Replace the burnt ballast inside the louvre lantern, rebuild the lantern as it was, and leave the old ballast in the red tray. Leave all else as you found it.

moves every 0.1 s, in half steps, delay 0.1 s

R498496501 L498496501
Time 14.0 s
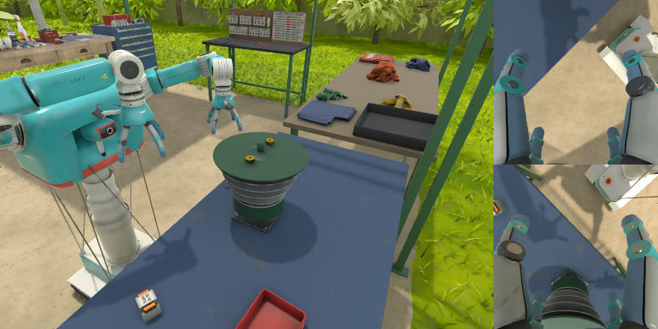C532 R428594420499600501548500588126t500427623i572500623m500572623r428500623e366553384 L478614502501600500451500413126t500573623i573500623m500427623r427500623e457573571

R498492501e503506497 L498492501
R496480502e510514494 L498480501e502498499
R496466502e515512494 L498464501e503492497
R498452501e516502498 L496452502e503482497
R498446501e513492501 L496446502e500472496
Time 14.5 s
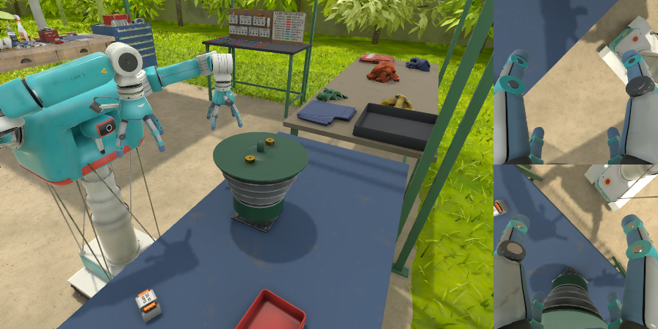C532 R428589420499600501548500588126t500427623i572500623m500572623r428500623e368555383 L478609502500600500451500413126t500573623i573500623m500427623r427500623e457572571

R498452501e510484502 L498452501e499468498
R498458501e508482503 L500458500e499468498
R498460501e507480501 L500460500e499470498
R498460501e505478502 L498458501e499468498
R498458501e506478504 L496458502e499468498
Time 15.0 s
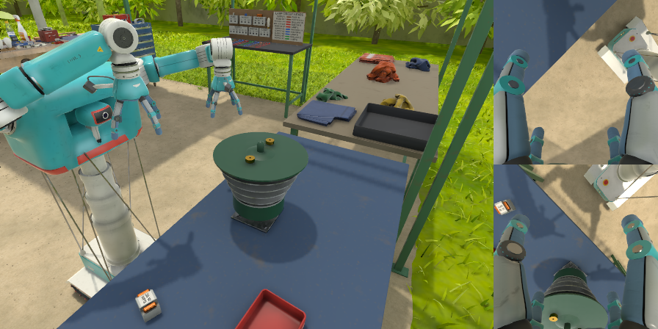C532 R428576420499600501548500588126t500427623i572500623m500572623r428500623e371551384 L478597502500600500451500413126t500573623i573500623m500427623r427500623e457563569

R498462501e508482503 L498462501e499470498
R498464501e508484503 L500464500e499470498
R498468501e508486503 L500468500e500474500
R498480501e504490500 L498480501e500486500
Le501500502
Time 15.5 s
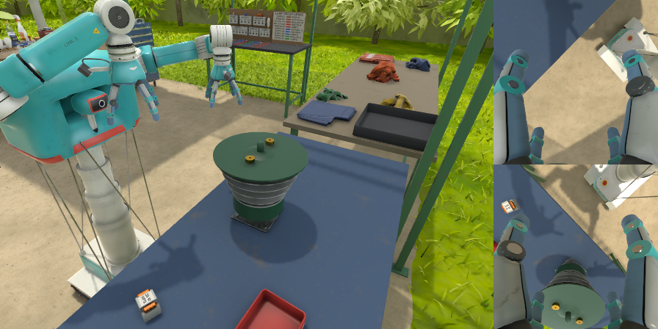C532 R428567420499600501548500588126t500427623i572500623m500572623r428500623e373545385 L478587502501600500452500413126t500573623i573500623m500427623r427500623e457555569

hold
hold
hold
hold
E498509
E493532
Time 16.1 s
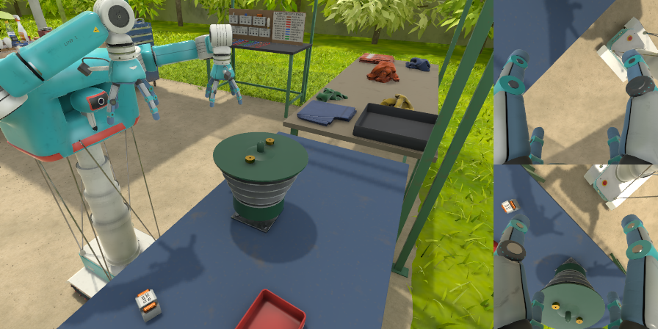C532 R428567420499600501548500588126t500427623i572500623m500572623r428500623e373545385 L478587502500600500451500413126t500573623i573500623m500427623r427500623e457555569

E486563
E481588
E479595
E482582
E489551
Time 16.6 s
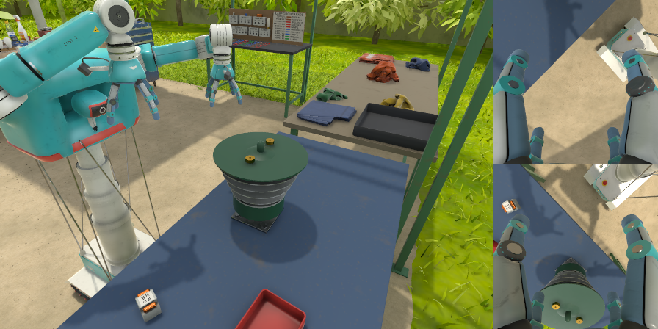C532 R428567420499600501548500588126t500427623i572500623m500572623r428500623e373545385 L478587502500600500451500413126t500573623i573500623m500427623r427500623e457555569

hold
hold
hold
hold
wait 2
B501500500
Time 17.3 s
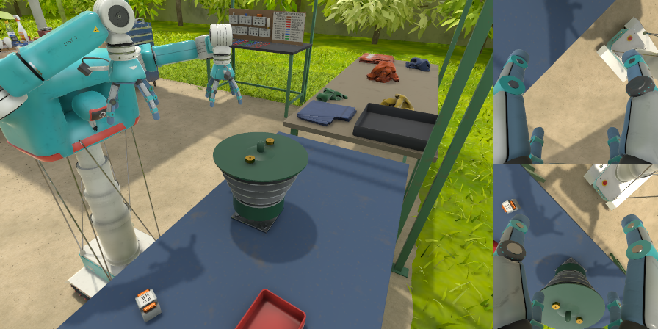C532 R428567420499600501548500588126t500427623i572500623m500572623r428500623e373545385 L478587502501600500451500413126t500573623i573500623m500427623r427500623e457555569

B509500503
B523500508
B537501514
B547501519
B553501521
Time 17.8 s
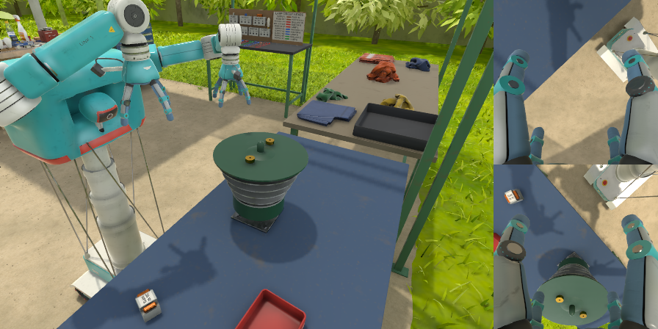C532 R441567417499600501546500589126t500427623i572500623m500572623r428500623e383545381 L488587500501600500454500411126t500573623i573500623m500427623r427500623e464555566

B557502520
B554502515
B548503510
R496496502 B537503506
B524504498
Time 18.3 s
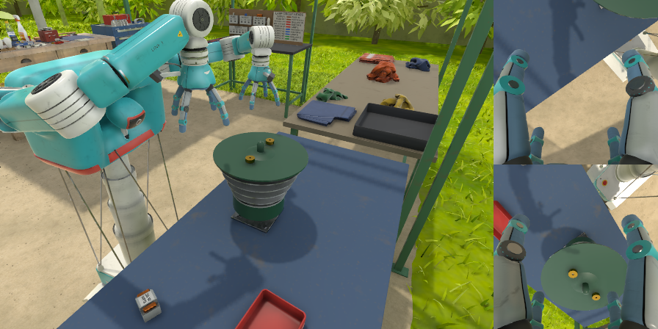C532 R473568412499600501537500593126t500427623i572500623m500572623r428500623e418545371 L513588499500600500462500408126t500573623i573500623m500427623r427500623e483555563

B512505491
B513505494
B526504505
B540504508
B547503508
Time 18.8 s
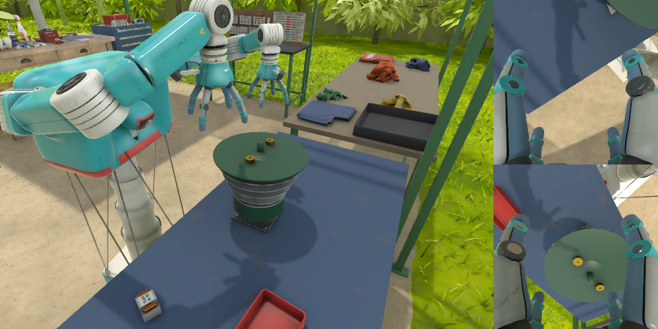C532 R484567411500600500535500594126t500427623i572500623m500572623r428500623e433545368 L521587500501600499465500406126t500573623i573500623m500427623r427500623e491555562

B548503509
B543503505
B532504496
B516504490
L492494500
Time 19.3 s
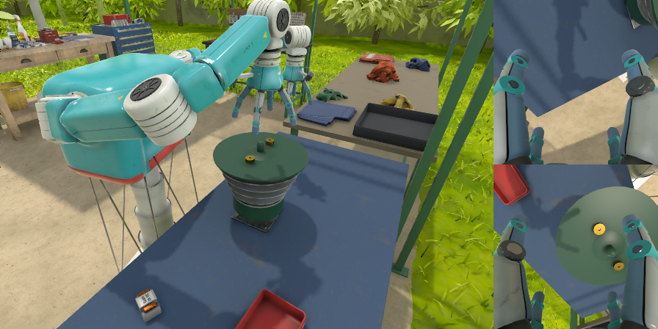C532 R511568410499600501529500596126t500427623i572500623m500572623r428500623e462545364 L542588500500600500471500404126t500573623i573500623m500427623r427500623e506555562

hold
hold
hold
hold
hold
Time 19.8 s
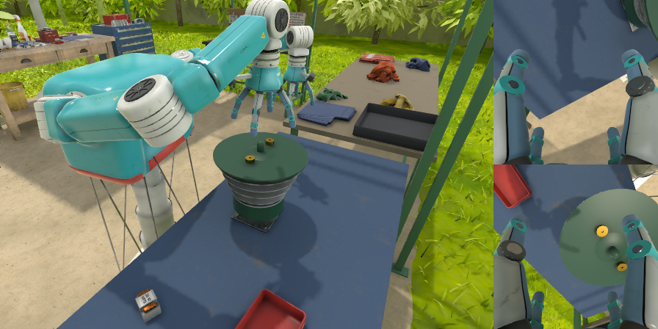C532 R509567408499600501531500595126t500427623i572500623m500572623r428500623e461545363 L542588497500600500469500405126t500573623i573500623m500427623r427500623e509555559

hold
hold
hold
R492500509500506500500t500502500i498500500m500498500r502500500 L494496494t500497500i497500500m500503500r503500500 B500500500
R487502517500514500500t500511500i489500500m500489500r511500500e497492499 L489496487t500489500i489500500m500511500r511500500e500490494
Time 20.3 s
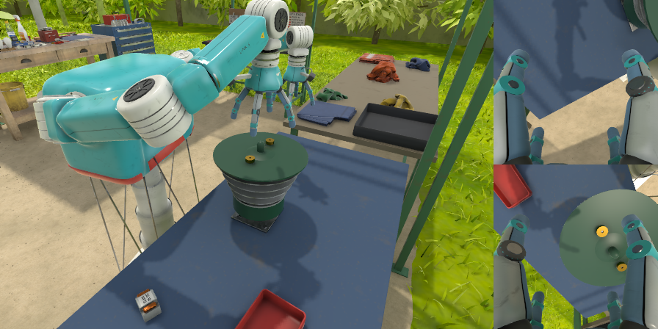C532 R509567408499600501531500595126t500428623i572500623m500572623r428500623e461545363 L542587497500600500469500405126t500573623i573500623m500427623r427500623e509555559

R487502519500520500500t500512500i488500500m500488500r512500500e492482496 L488496483t500488500i488500500m500512500r512500500e499486492
R490502514499526498500t500510499i490500499m500490499r510500499e491476497 L487494479500502500500t500490500i489500500m500511500r511500500e501484489
R492502513499532498500t500507499i490500499m500490499r510500499e489474497 L486496477500504500500t500493500i489500500m500511500r511500500e502480487
R490502514500534500500t500506500i489500500m500489500r511500500e489472497 L486496475500504500500t500495500i489500500m500511500r511500500e499480485
R490502514502536499500t500505500i488500500m500488500r512500500e487468498 L482494472500506500500t500495500i489500500m500511500r511500500e503486484
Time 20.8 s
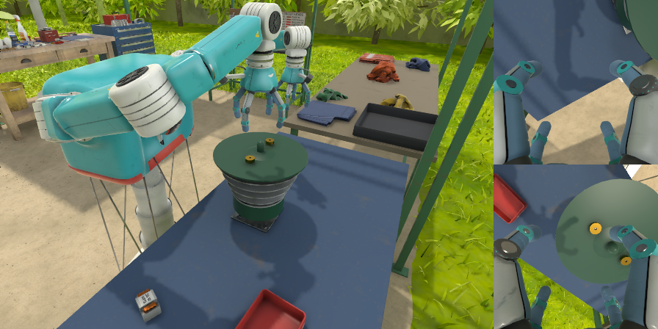C532 R506569412500600500553500585099t500443623i556500623m500556623r444500623e459540362 L539587492500600500467500406099t500557624i555500624m500445624r445500624e510551557

R491502511502538499500t500506500i488500500m500488500r512500500e485466499 L480496471500508500500t500494500i489500500m500511500r511500500
R491502511500538500500t500507500i488500500m500488500r512500500e491476503 L481496468500508500500t500493500i489500500m500511500r511500500
R491504511500540500500t500508500i488500500m500488500r512500500e497490503 L480494466500508500500t500492500i488500500m500512500r512500500
R491506511500540500500t500509500i488500500m500488500r512500500e499494503 L480494466500508500500t500491500i488500500m500512500r512500500
R491506511500538500500t500509500i489500500m500489500r511500500 L480494466500508500500t500492500i488500500m500512500r512500500
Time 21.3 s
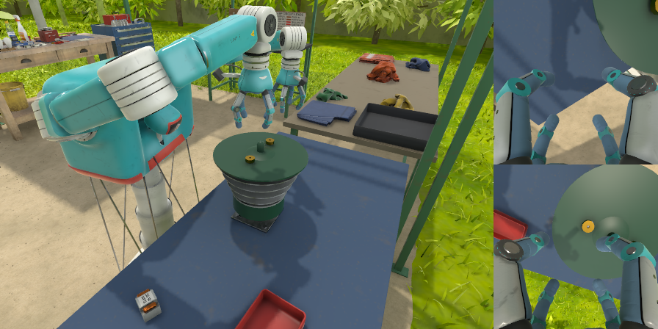C532 R504571415500600500580500560071t500453623i538500623m500538623r462500623e456533363 L534586483500600500460500408072t500547624i539500624m500461624r461500624e511549551

R491506511500538500500t500512500i495500500m500495500r505500500 L479494467498510501500t500489500i494500500m500506500r506500500
R493506511499538498500t500512500i496500500m500496500r504500500 L479496467498510501500t500488500i495500500m500505500r505500500
R493506511501538497500t500503500 L480496466500508500500t500496499i497500499m500503499r503500499
R492508509502540499500t500511497i480500493m500480493r520500493 L480496466500508500500t500488496i480500493m500520493r520500493
R492510507500540500500t500503500i499500500m500499500r501500500 L480498466500508500500t500496500i499500500m500501500r501500500
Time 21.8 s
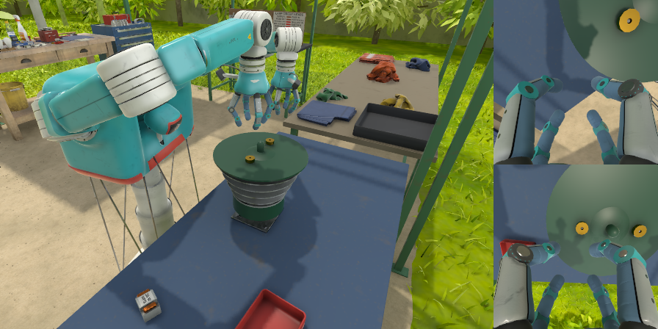C532 R502573418500600501596500527049t500467623i529500623m500529623r471500623e456532363 L529586474500600500453500412048t500533623i528500623m500472623r472500623e513549543

R494510508500538500500t500512497i486500495m500486495r514500495 L480498466500508500500t500490498i488500496m500512496r512500496
R494510508500538500500t500499502i508500503m500508503r492500503 L480500466500508500500t500501501i509500502m500491502r491500502
R494510508500540500500t500498501e497492503 L479502467500510500500t500502501
R494510508500540500500e497490503 L479504467500510500500
R494510506500538500500 L481504468499508498500i504500501m500496501r496500501
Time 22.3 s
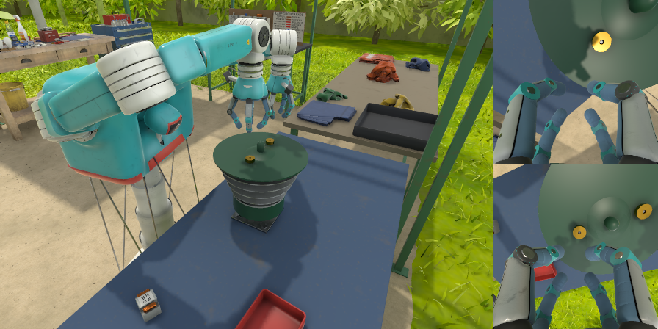C532 R501577420500600500599500489040t500472623i526500623m500526623r474500623e456531363 L524587464500600500445500416041t500528623i526500622m500474622r474500622e514549535

R495512504500538500500i502500500m500502500r498500500 L481506468499506498500
R497512503500540500500 L482508470500504500500
R497512503502538499500 L482506472
R497516505502536499500 L484506476
R497524503500532500500 L484508478
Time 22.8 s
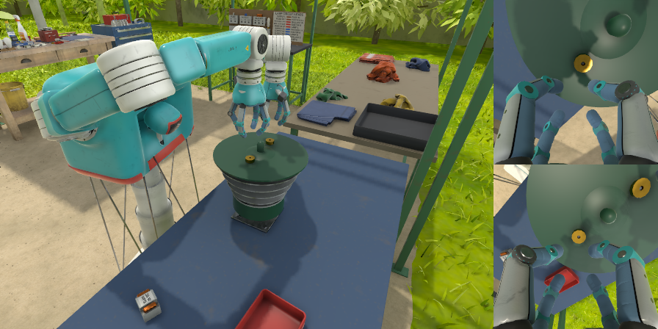C532 R501581421500600500589500454044t500471623i529500623m500529623r471500623e456531364 L519589456500600500442500419044t500529623i528500623m500472623r472500623e514549527

R496532501499524498500 L487508479
R498532501499512498500 L487508481
R498530501 L488506483
R498528501 L489504487
R498522501 L492504490
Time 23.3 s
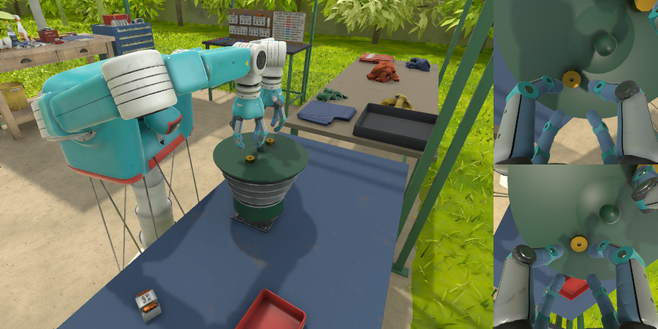C532 R500590421500600500581500441044t500471623i529500623m500529623r471500623e457534363 L516592450500600500442500419044t500529623i528500623m500472623r472500623e514551522

R498510501
L497498499
hold
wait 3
R496496501 L496496501
R496494501
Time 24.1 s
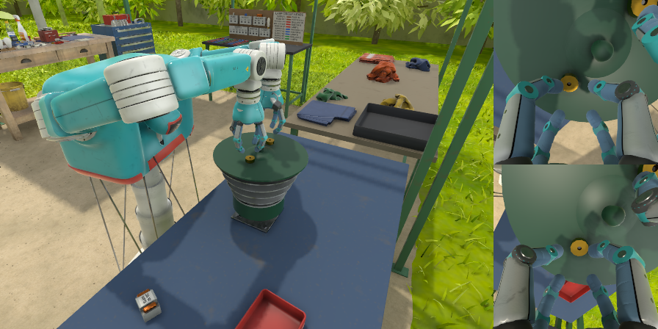C532 R500593421500600500581500442044t500471623i529500623m500529623r471500623e457535362 L516593449500600500442500419044t500529623i528500623m500472623r472500623e514551521

hold
L498496501
hold
R498500501t500503500i497500500m500497500r503500500 L498498501t500497500i498500500m500502500r502500500
R501516504t500509498i487500496m500487496r513500496 L506512498t500490497i487500496m500513496r513500496
R504532507t500502500i498500500m500498500r502500500 L513526496t500498500i498500500m500502500r502500500
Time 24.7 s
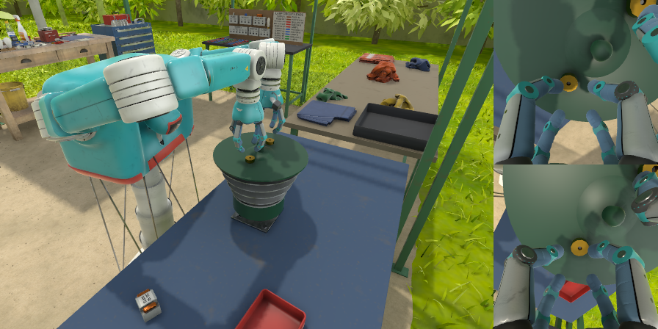C532 R500593421500600500581500441040t500473623i527500623m500527623r473500623e457535362 L516593449500600500442500419041t500527623i527500623m500473623r473500623e514551521

R506536506 L511530496t500489496i485500494m500515494r515500494
R503532503 L506528498500502500500t500503501i504500502m500496502r496500502
R498528501 L502526499
R498526501500500500500 L498526501
R498516501 L498514501t500503501
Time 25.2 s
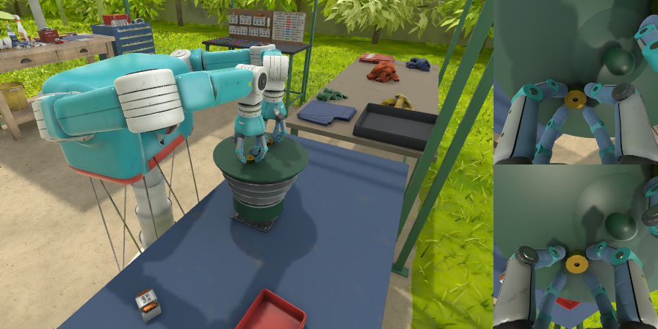C532 R501602422500600500581500441038t500474623i526500623m500526623r474500623e459540363 L518601448500600500441500419034t500524622i523500622m500477622r477500622e515555520

L498504501
hold
hold
R498496501500496500500t500503500i496500500m500496500r504500500 L498496501500496500500t500496500i496500500m500504500r504500500
R500496500500494500500t500504500i495500500m500495500r505500500 L498496501500492500500i495500500m500505500r505500500
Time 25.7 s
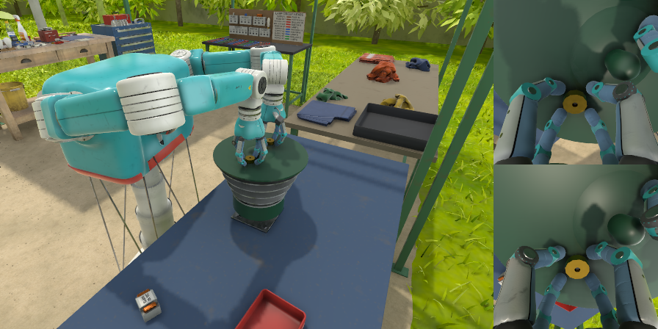C532 R501604422500600500581500442038t500474623i526500623m500526623r474500623e460541363 L518603448500600500442500419038t500526623i525500623m500475623r475500623e515556520

R498498501500492500500t500504500i495500500m500495500r505500500 L498496501500490500500t500495500i495500500m500505500r505500500
R498498501500490500500t500504500i495500500m500495500r505500500 L498498501500490500500t500495500i495500500m500505500r505500500
R499496503500486500500t500504500i496500500m500496500r504500500 L498498501500486500500t500499500i498500499m500503499r502500499
R498496501500476500500t500503499i494500498m500494498r505500498 L498498501500478500500t500495498i490500496m500510496r509500496
R498498501500448500500t500507496i487500493m500486493r513500493 L498496501499448498500t500490494i483500491m500517491r517500491
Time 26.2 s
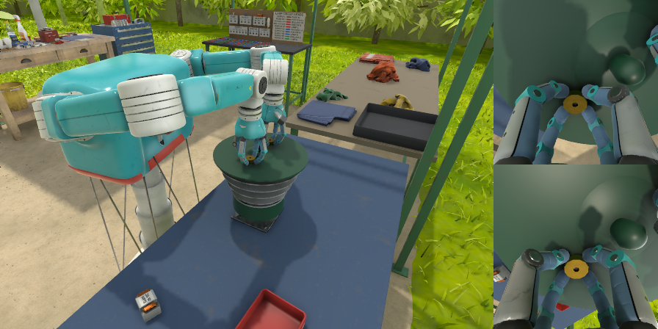C532 R502604422500600500587500451026t500481623i520500624m500520624r480500623e460542363 L518603448500600500452500413026t500520623i520500623m500480623r480500623e515556520

R498498501498418501500t500513493i479500488m500478488r521500488 L498496501499418498500t500487493i480500489m500521489r520500489
R496496501498404501500t500508496i485500492m500485492r514500493 L498494501500404500500m500519490
R496494501500402500500i486500493 L498494501500402500500t500492496i486500493m500515493r515500493
R496496501500402500500t500509496i484500492m500484492r515500492e501510497 L497494499502402499500m500514493r514500493
R496496501500400500500t500510494i482500490m500482490r518500490 L497494499502400499500i485500493m500515493r515500493
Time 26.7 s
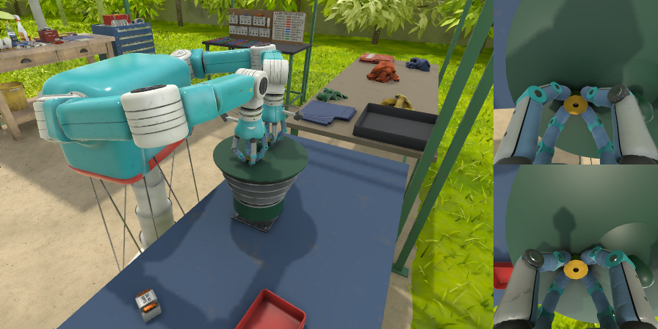C532 R502604422500600500596500528021t500483621i517500622m500518622r483500622e461546362 L519603448500600500528500404022t500517621i517500622m500482622r482500622e515555521

R496494501498400501500t500512494i480500489m500480489r520500489 L496494501499400498500m500515492
R496494501498400501500 L496494501499400498500t500490495i482500491m500518491r518500491
R496496501500400500500e502508499 L497494499500400500500t500489495i481500490m500519490r519500490
R496496501500400500500 L497494499500400500500t500492496i486500493m500514493r514500493
R496494501498402501500 L498494501502402499500i485500492m500515492r515500492
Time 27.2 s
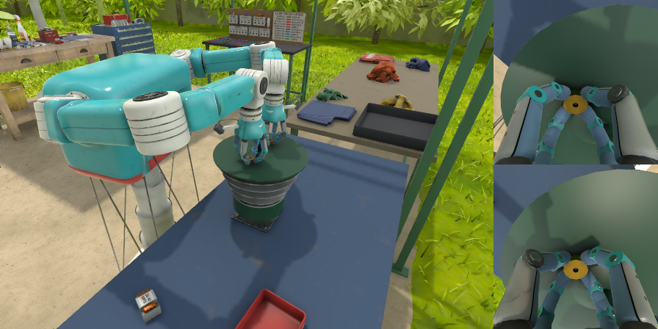C532 R502604422500600500533500594021t500483621i517500622m500517622r483500622e461549361 L518603448499600500594500467021t500517622i517500622m500483622r483500622e514553521

R496496501498400501500 L498494501502400499500t500490495i482500491m500517491r517500491
R496496501500400500500 L497494499499400498500t500491496i485500492m500515492r515500492
R496494501500402500500 L498494501499402498500t500490495i482500491m500517491r517500491e497482503
R496496501498400501500e500502500 L498494501500400500500t500488494i480500489m500519489r519500489
R496496501498400501500 L497494499502400499500t500487493i479500488m500521488r521500488
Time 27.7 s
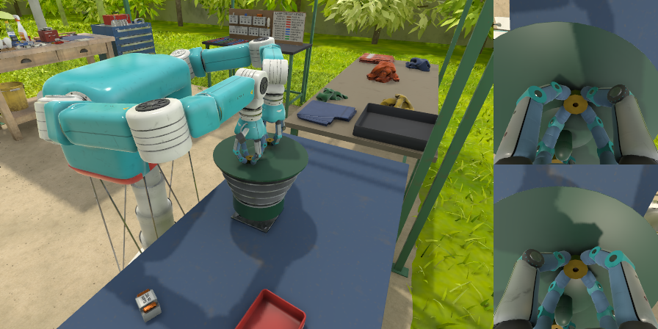C532 R502604422500600500444499583021t500483621i517500622m500517622r483500622e462553361 L518603448500600500583500556022t500518622i517500622m500483622r483500622e514550521

R496496501498400501500 L498494501500400500500
R496496499500408500500 L498494501500408500500m500520489
R496496499500442500500 L498494501500442500500
Lt500490495i482500490m500517491r517500491
Lt500492496i484500492m500514493r515500493
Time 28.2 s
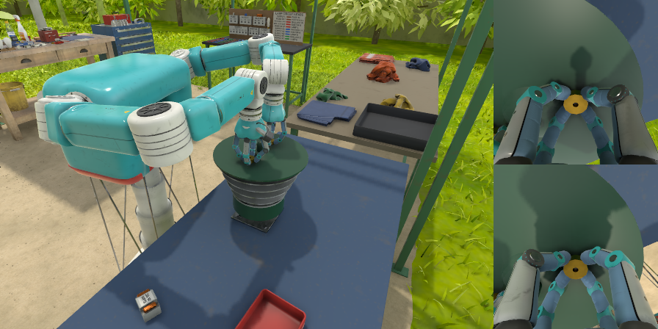C532 R502604422500600500403500524021t500483621i517500622m500517622r483500622e462554361 L519603448500600500524500597021t500517622i517500622m500483622r483500622e513548521

Li485500492m500513493r514500493
Rt500509495i485499492m500485492r515499492 Lt500494497i489500495m500510495r511500495
R496496499500504500500t500503499i495500498m500495498r505500498 L496494501500504500500t500498499i496500498m500504498r504500498
R496496499500510500500t500499500i501500500m500501500r499500500 L496496501500508500500t500501500i501500500m500499500r499500500
R496496499500518500500t500498500i502500500m500502500r498500500 L496496501500516500500t500502500i502500500m500498500r498500500
R498496501500530500500t500497500i503500500m500503500r497500500 L496496501500530500500t500503500i503500500m500497500r497500500
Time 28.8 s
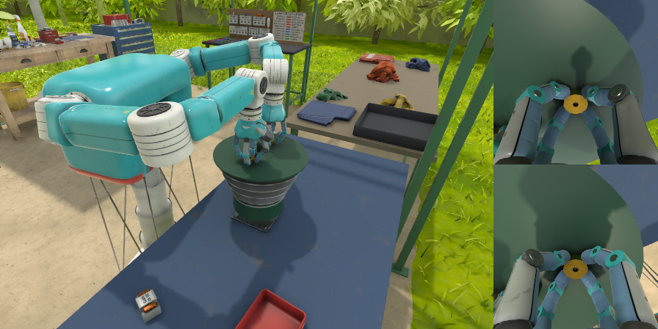C532 R502604422500600500404500527023t500481622i518500622m500518622r482500622e462554361 L518603448500600500527500596024t500519622i519500622m500481622r481500622e513548521

R498496501500558500500t500497500i503500500m500504500r497500500e498488501 L498496501500558500500t500503500i503500500m500497500r497500500
R498496501500584500500m500503500 L498498501500584500500
R498496501500596500500 L498498501500596500500t500502500i503500500m500497500r497500500
R498498501500600500500t500499500i503500500m500503500r498500500 L498498501500598500500t500502500i503500500m500497500r497500500
R498498501499600498500t500498501m500503501r497500501 L498498501500598500500t500503501
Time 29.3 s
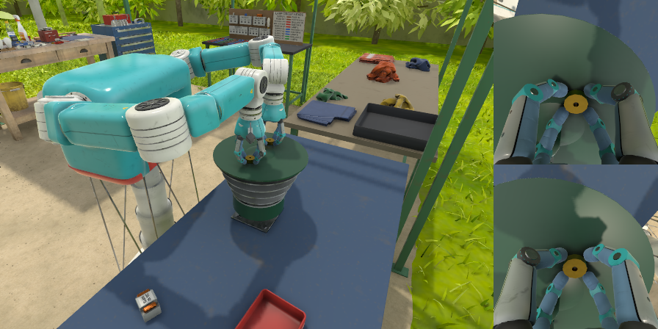C532 R501604422499600500436499577031t500477622i522500622m500522622r478500622e462552361 L518603449500600500577500564032t500523622i523500622m500478622r478500622e514550521

R498498501501600497500t500498501i503500501m500503501e498486501 L496498501500600500500i502500501m500498501r498500501
R498496501502598499500t500498501r498500501 L496496501498600501500
R498496501502598499500r498500500 L498496501498600501500
R498498501500600500500t500499500i501500500m500501500 L498498501500600500500r499500500
R498498501500600500500e499486504 L498498501500598500500
